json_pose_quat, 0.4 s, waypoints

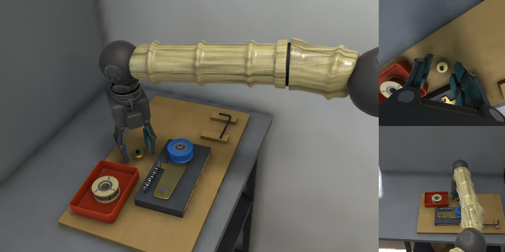R 827 310 49, 0 0 -100, 14 -99 0, 50. Camera 142 322 660, 75 -16 -64, -24 -97 -5
{"arm": {"position": [0.827, 0.310, 0.049], "rotation": [0.002, 0.997, 0.072, 0.001], "gripper": 0.050}}

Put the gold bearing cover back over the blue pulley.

{"arm": {"position": [0.827, 0.310, 0.035], "rotation": [0.001, 0.997, 0.071, 0.002]}}
